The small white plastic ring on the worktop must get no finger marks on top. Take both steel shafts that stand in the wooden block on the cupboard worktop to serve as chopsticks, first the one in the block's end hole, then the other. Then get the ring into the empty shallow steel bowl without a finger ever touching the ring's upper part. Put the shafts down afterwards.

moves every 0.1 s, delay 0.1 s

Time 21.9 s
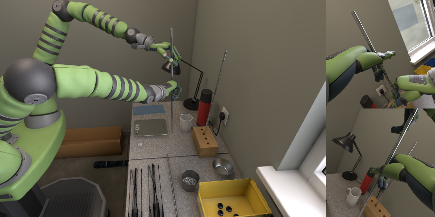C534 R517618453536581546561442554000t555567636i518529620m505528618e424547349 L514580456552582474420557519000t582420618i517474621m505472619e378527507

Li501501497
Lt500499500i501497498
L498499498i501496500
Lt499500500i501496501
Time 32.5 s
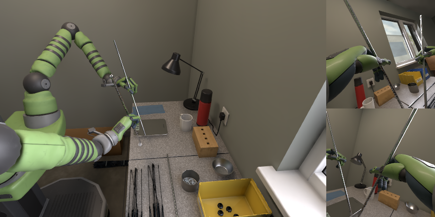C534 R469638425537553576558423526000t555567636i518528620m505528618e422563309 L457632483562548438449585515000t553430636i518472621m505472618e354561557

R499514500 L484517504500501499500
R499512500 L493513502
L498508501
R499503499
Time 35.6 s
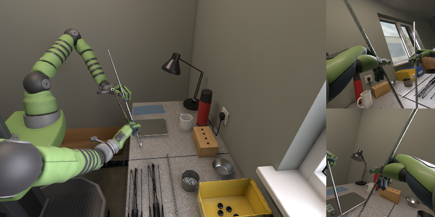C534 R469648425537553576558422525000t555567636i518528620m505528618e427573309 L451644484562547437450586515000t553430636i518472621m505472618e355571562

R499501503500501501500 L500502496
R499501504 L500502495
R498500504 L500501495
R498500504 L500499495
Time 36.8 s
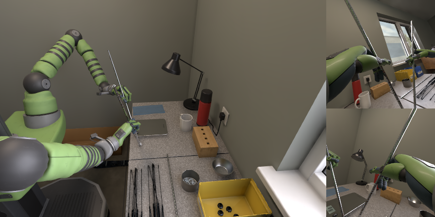C534 R468648428537553576559423525000t555568636i517528620m505528618e429573312 L452643480561547437450585515000t553430636i518473621m505472618e356571562

R499474499 L499474499e493476490
R499478499 L499477499e494479491
R499484499 L499483499e496485493
R499490500 L499491499500500500500e498492496
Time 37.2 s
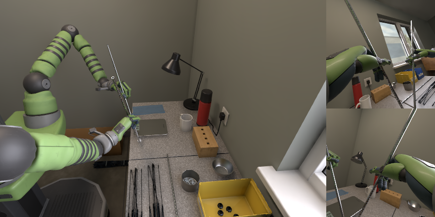C534 R468639428537553576559423525000t555567636i517528619m505528618e424564311 L452635480561547437450585515000t553430636i518473621m505472618e353562558

L499495499e499497499
hold
hold
hold
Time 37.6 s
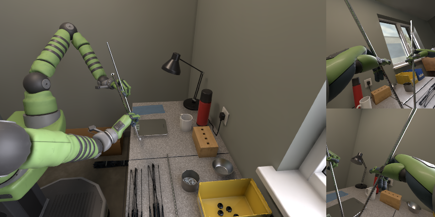C534 R468637429537553576559423525000t555567636i517528619m505528618e424563312 L452633480561547437450585515000t553430636i518473621m505472618e353561558

hold
hold
hold
hold
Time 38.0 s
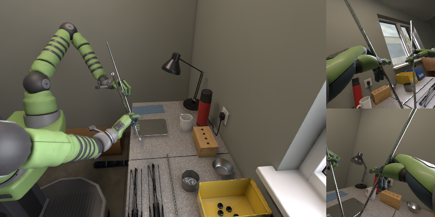C534 R468638429537553576559423525000t555567636i517528619m505528618e424563312 L452633480561547437450585515000t553430636i518473621m505472618e353561558

hold
hold
hold
hold
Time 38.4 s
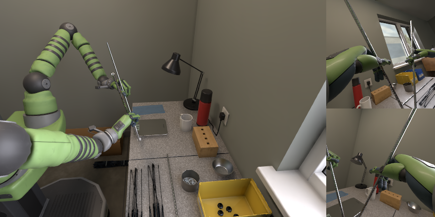C534 R468638429537553576559423525000t555567636i517527619m505528618e424563312 L452633480561547437450585515000t553430636i518473621m505472618e353561558

hold
R501498498 L502498498
R504496496 L505496497
R510493493 L511493495
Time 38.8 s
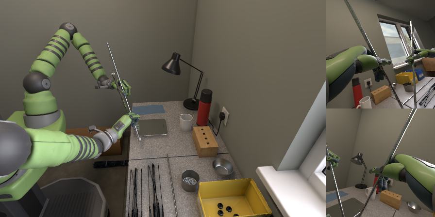C534 R468638428537553576559423525000t555567636i517527619m505528618e424563311 L452633480561547437450585515000t553430636i518473621m505472618e353562558

R515490491501500499500 L517490493
R522487489501501499500 L524487490
R528485487 L530484487499500500500
R533484484500502501500 L535483484
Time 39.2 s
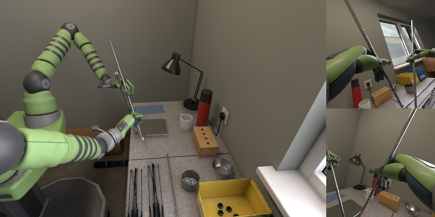C534 R473635426538552576558423524000t555567636i517527619m505528618e422562310 L458631478561547437450585515000t553430636i518473621m505472618e357561557

R538484482500502501500 L539484483
R540487481500503501500 L542487482
R542490481501503500500 L544490482500499501500
R542493480501503500500 L545493481
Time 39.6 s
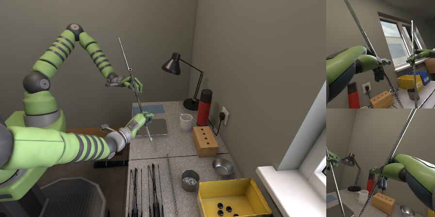C534 R488630420539553575560423523000t555567636i517527619m505528618e419559307 L473625472561547436450585515000t553430636i518473621m505472618e368563554

R543496480501503500500 L546496481
R543497480500503501500 L546498481499500500500
R543498480500503501500 L546498481
R543498480500503501500 L546498481e536523489
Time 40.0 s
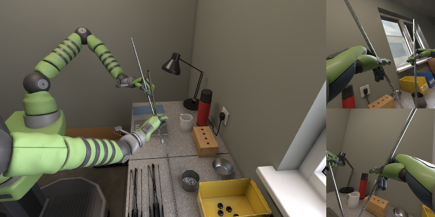C534 R502628414541553574561423521000t555567636i517527619m505528618e420562306 L488624466561548436449585515000t553430636i518473621m505472618e378568552

R543498480500503500500 L546498481e535521487
R543498480501503500500 L546498481499499501500e535521485
R544497480501503500500 L545498481
R543498480501503501500 L545498481
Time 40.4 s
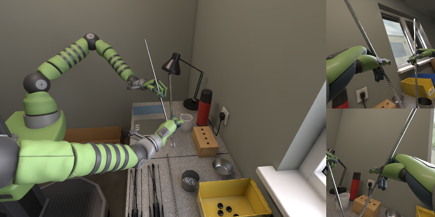C534 R520628406543553573562424518000t555567636i517527619m505528618e423568306 L507624459560547436448584514000t553430636i518473621m505472618e393577546

R543498481500503500500 L546498481
R543498481500503500500 L546497481
R543498481500503500500 L546497481
R543497480500503500500 L545497481
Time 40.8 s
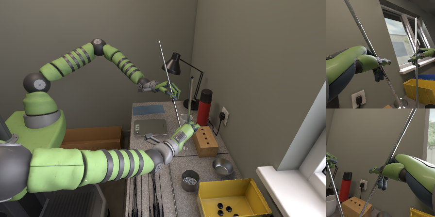C534 R533628400545553572563424517000t555567636i517527619m505528618e426573307 L521624453560547436448584513000t553430636i518473621m505472618e402581540

R543497481501503500500 L545497481499499501500
R543497480501504501500 L545498482
R543499481 L546499482
R543501481500503501500 L546501482
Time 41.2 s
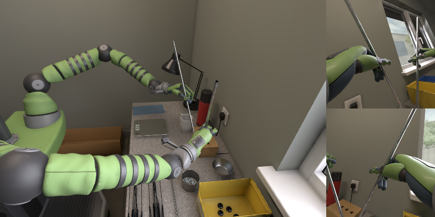C534 R549627393547553570564425514000t555567636i517527619m505528618e431579310 L538623447560548436447584513000t553430636i518473621m505472618e413587530

R542503481500503500500 L545503482499500500500
R539504483500503500500 L541505483
R535505485500503500500 L538506485
R529506487500503500500 L531506487
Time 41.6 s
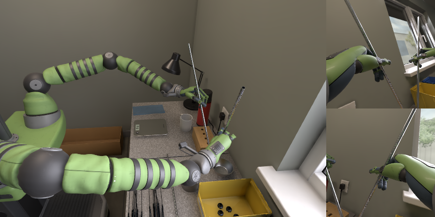C534 R566629386549554569566425512000t555567636i517527619m505528618e438589320 L555625440559548435447584512000t553430636i518473621m505472618e426595511

R524506490 L525506489500499500500
R517505493 L517504492
R510503496 L511502495
R504501498
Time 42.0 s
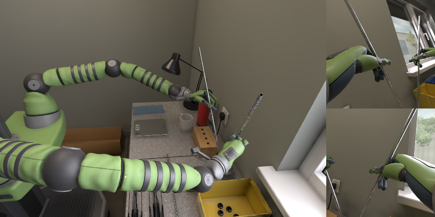C534 R574631382550554568566426511000t555567636i517527619m505528618e441594326 L564627436559548435446583512000t553430636i518473621m505472618e430599501

hold
hold
hold
hold
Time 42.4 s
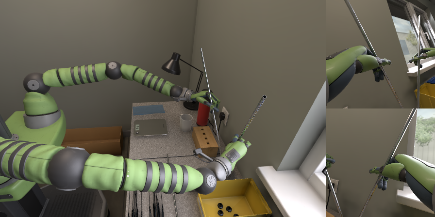C534 R576632382550554568566425511000t555567636i517527619m505528618e442596328 L566627436560548436446584512000t553430636i518473621m505472618e431600499

hold
R498498501 L498499501
L498499502
hold
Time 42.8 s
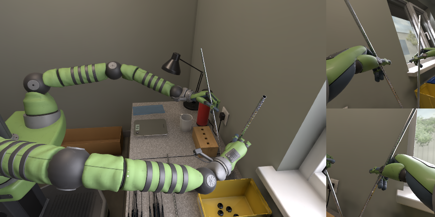C534 R576632382550554568566425511000t555567636i517527619m505528618e442596328 L566628436560548436446584512000t553430636i518473621m505472618e431600499

R498498501 L498499501
hold
hold
hold
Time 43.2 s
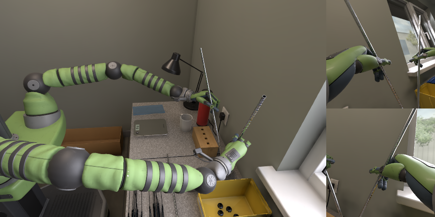C534 R576632382550554568566425510000t555567636i517527619m505528618e442596328 L566628436560548436446584512000t553430636i518473621m505472618e431600499

R498502500500501500500 L498502500
R498507500 L498507499499500500500
R498516499 L498515499
R499522499 L499521499
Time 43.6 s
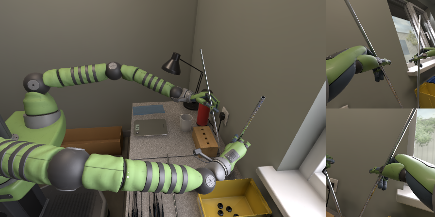C534 R576633382551554567566425510000t555567636i517527619m505528618e442596328 L566629436560548435446584512000t553430636i518473621m505472618e431601499

R500526499501501500500 L500525500
R500527500 L500527499
R499523500 L499523499
R498519500500500500500 L498519499
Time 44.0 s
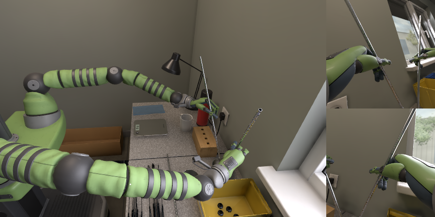C534 R576644382551554567566426509000t555567636i517527619m505528618e443604329 L566640436560547435446584512000t553430636i518473621m505472618e432609496

R498512500e503516504 L498512500
R499508500e502514504 L498509501e500513497
R499504500 L498505502
R498502499 L498502503
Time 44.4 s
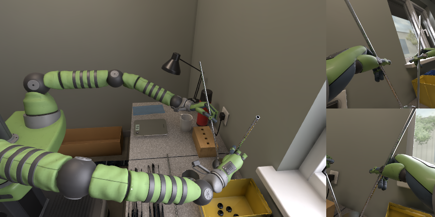C534 R577648381551554567566426509000t555567636i517527619m505528618e443607329 L566643436560547435446584512000t553430636i518473621m505472618e432611496

R498500498 L498500503
R498499497 L498499504
R499496496 L498496505
R499491496 L498491505
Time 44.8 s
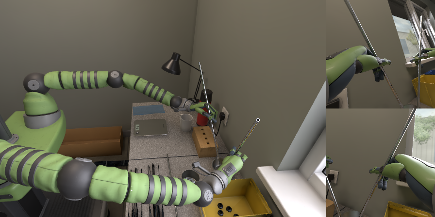C534 R577648380551554567566426509000t555567636i517527619m505528618e443608329 L566644437560547435446584511000t553430636i518473621m505472618e432612496

R498481497 L497481503
R498472499 L497473502
R498466499 L498466502
R498465500 L498466502
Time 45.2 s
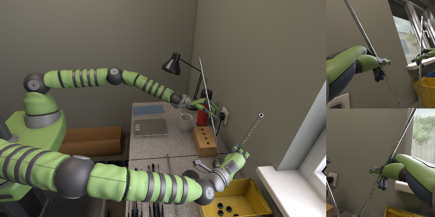C534 R577642379551553567566425509000t555567636i517527619m505528618e443605328 L566638438560547435446584511000t553430636i518473621m505472618e431609498

R498471500 L498471501
R498479500 L498478500
R498488500
L498494500
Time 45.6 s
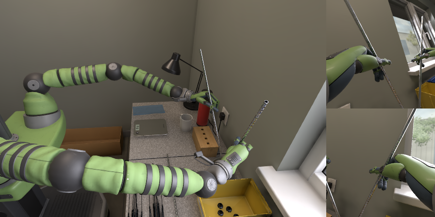C534 R577633379551554567566426509000t555567636i517527619m505528618e442597327 L566628438560547435446584511000t553430636i518473621m505472618e431601499

hold
hold
hold
R495496504499501500500 L498496502501499501500
R491494511497501501500 L498493504502498502500
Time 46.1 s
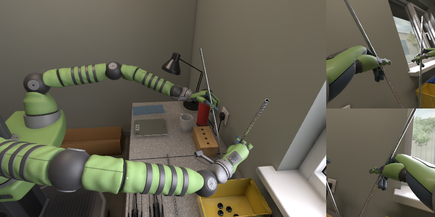C534 R577632379551554567566426509000t555567636i517527619m505528618e442596327 L566628438560547435446584511000t553430636i518473621m505472618e431601500

R485489521495503501500e493479489 L498486507505496504500
R479486530493504502500e490475485 L498482510507494506500
R476484535492505502500e489475485 L498479511508493506500
R475484536491504502500e491474493 L498481511508493506500
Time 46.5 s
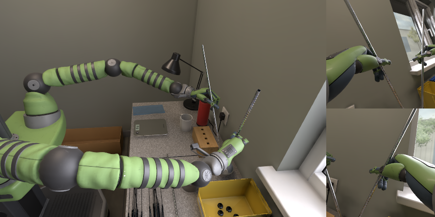C534 R572629386553558562568427511000t555567636i517527619m505528618e439588322 L566624441560554441441580513000t553430636i518473621m505472618e429593502

R475485537491503502500e492466506 L498482511507493506500
R474485539491503502500e492450527 L498483512508493507500
R473484540491504502500e488439542 L498483513509492507500
R472482541490506503500 L498483514510492508500
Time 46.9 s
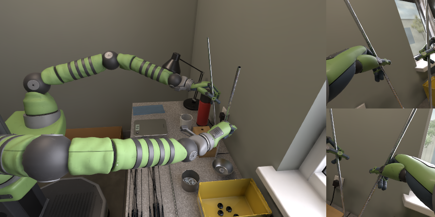C534 R564625399554565553570430515000t555567636i517527619m505528618e435572328 L566619445560564452434574515000t553430636i518473621m505472618e426584503

R471480543489507503500 L498483514510491508500
R469479545488507503500 L498483514511490509500
R471480543489507503500 L498485515511490508500
R473482539490506503500 L498486514510491507500
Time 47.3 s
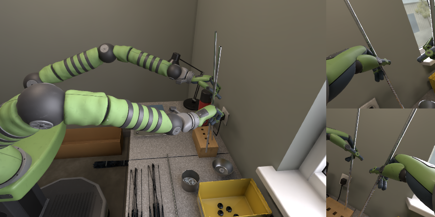C534 R554619414555573540573434519000t555567636i517527619m505528618e428551349 L566615451557575467425564516000t553430636i518473621m505472618e424570494

R476484535491505502500 L498491514509492506500
R479486531492504502500 L498497512507493506500
R484489523494504501500 L498503509506495504500
R490492514 L498509506504497503500
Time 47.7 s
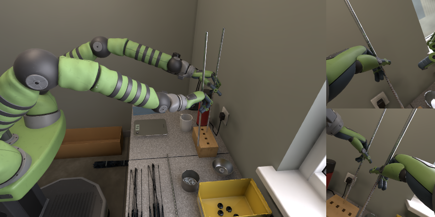C534 R546615425555578529576438521000t555567636i517527619m505528618e419542366 L566613456554582479419557516000t553430636i518473621m505472618e423563481

L498512503502498501500e503506502
R498498502 L498512501
L498507501
L498503501
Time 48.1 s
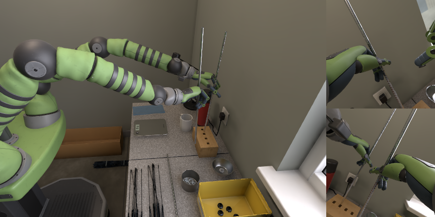C534 R545613427556579527576439521000t555567636i517527619m505528618e418541369 L566616458553583483418555515000t553430636i518473621m505472618e423564481

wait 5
L498499499
hold
hold
L498500499
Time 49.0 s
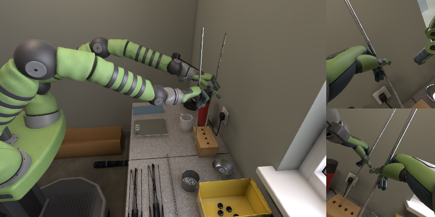C534 R545613427556579527576439521000t555567636i517527619m505528618e418541369 L566617458553583483418555515000t553430636i518473621m505472618e423565482

L497501499
L497503499
L498504500
L498506500
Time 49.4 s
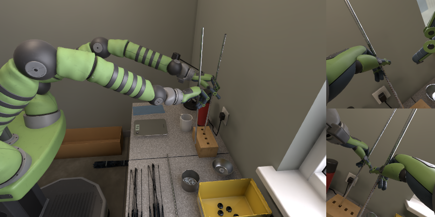C534 R545613427556579527576439521000t555567636i517527619m505528618e418541369 L566618457553583483418555515000t553430636i518473621m505472618e423565483

L498506500
L498506500
L498505500
R499499499 L498505500
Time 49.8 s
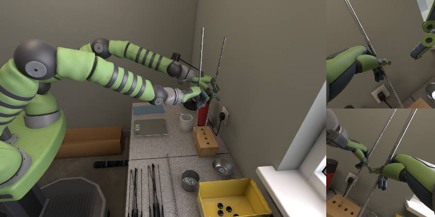C534 R545613427556579527576439521000t555567636i517527619m505528618e418541369 L566621457553583483418555515000t553430636i518473621m505472618e424567485

hold
hold
hold
hold
L498503500
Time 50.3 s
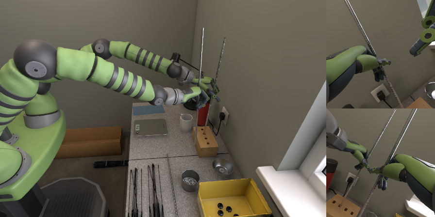C534 R545614427556579527576439521000t555567636i517527619m505528618e418541369 L566622457553583483418555515000t553430636i518473621m505472618e424567486

L498508501
L498516502
L498522502
L498525502
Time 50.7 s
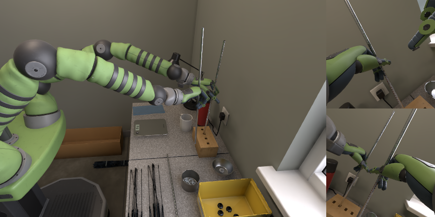C534 R545614427556579527576439521000t555567636i517527619m505528618e418541369 L566626458553583483418555515000t553430636i518473621m505472618e425571491

L498525502
L498520502499500499500
L498515500
L498509500
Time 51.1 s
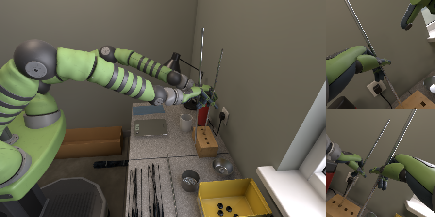C534 R545614427556579527576439521000t555567636i517527619m505528618e418541369 L566635459553583482418556515000t553430636i518473621m505472618e426581500

L498505500
hold
hold
hold
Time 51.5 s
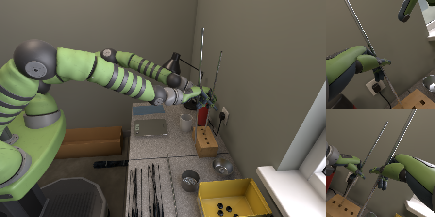C534 R545614427556579527576439521000t555567636i517527619m505528618e418541369 L566636459553583482418556515000t553430636i518473621m505472618e427583501

hold
Lt506494495i500500497
Lt506493495i500500496
Lt506493495i500501496
Lt505494495i499502497
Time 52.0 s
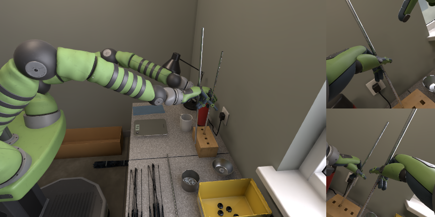C534 R545614427556579527576439521000t555567636i517527619m505528618e418541369 L566636459553583482418556515000t560426632i518472618m505472618e427583501

Lt505494495i499503500
Lt504493494i499503501
Lt505495495i499502502
Lt507502498i500500504
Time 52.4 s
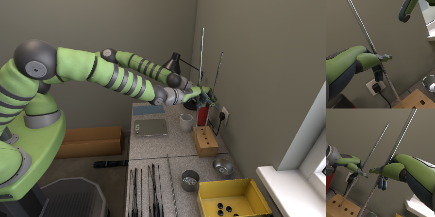C534 R545614427556579527576439521000t555567636i517527619m505528618e418541369 L566636459553583482418556515000t567419625i517475618m505472619e427583501

hold
Lt509504498i501498500
Lt507501497
Lt506500496
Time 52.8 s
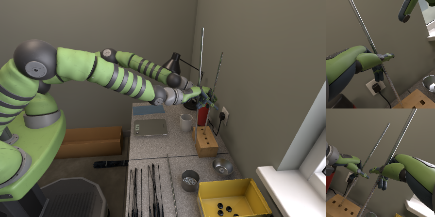C534 R545614427556579527576439521000t555567636i517527619m505528618e418541369 L566636459553583482418556515000t577422622i518474620m505472619e427583501

Lt505499496
Lt504499497
L497500501t502499498
L496500502t500499499
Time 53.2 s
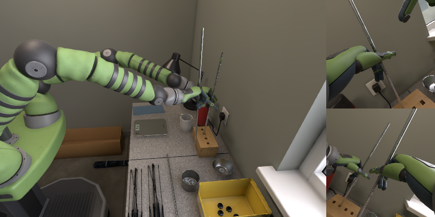C534 R545614427556579527576439521000t555567636i517527619m505528618e418541369 L566636459553583482418556515000t582421618i518473620m505472619e427583501

L491500506
L485500508t499498500
L475499511
L467498513t500499500e482497540
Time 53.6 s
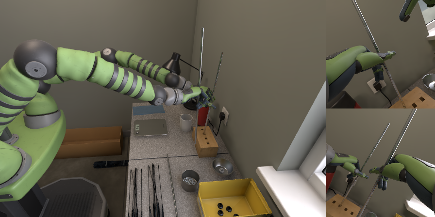C534 R545614427556579527576439521000t555567636i517527619m505528618e418541369 L562636461553583482418556515000t581419617i518473620m505472619e424584510

R499499502 L463496514500501502500t501501500e479488536
R500499505 L463494512500502504500e479475524
R501499508 L470495509500503507500e484466506
R502499510 L477495506500504509500e489456486
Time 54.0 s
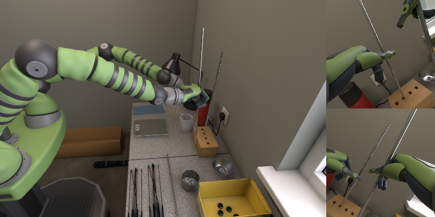C534 R545614428555579526577439521000t555567636i517527619m505528618e418542370 L551635465551584482417554516000t582420617i518473620m505472619e418581519

R502499511 L483494505500504509500t500499500e493449467
R502499512 L486492506500503508500
R502499512 L487489508500502507500t500501500
R502499513499500500500 L487488509500502506500
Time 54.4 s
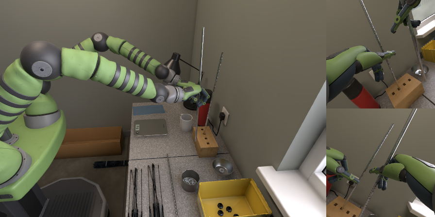C534 R546614432555579527576439521000t555567636i517527619m505528618e419543373 L545634467541589479413545520000t582420617i518473620m505472619e414565513

R502499513 L487488509500503506500t499500500
R502498514 L487491509500503507500t499498500
R504500518500501500500 L481491512500503506500
R507499528 L470490518499504505500t500499500
